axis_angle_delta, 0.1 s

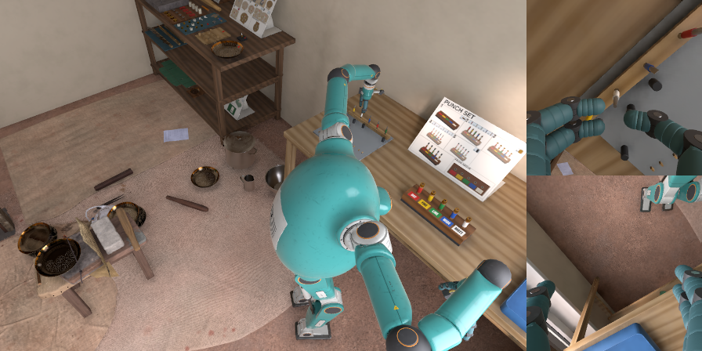R 277 -403 239, 0 0 -100, 0 100 0, 126, tips 0 -75 146, 12 74 147, -12 74 147. L 329 741 86, 1 5 -100, -22 -97 -5, 17, tips 0 18 130, 12 -17 130, -12 -16 130. Base. Camera -325 -768 1306, 5 66 -75, 100 -8 0

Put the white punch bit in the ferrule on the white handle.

right position: 0.0 0.0 0.0
left position: 0.0 0.0 -0.4; gripper: 1.7; thumb: 0.0 0.0 0.0; index: 0.0 0.0 0.0; middle: 0.0 0.0 0.0
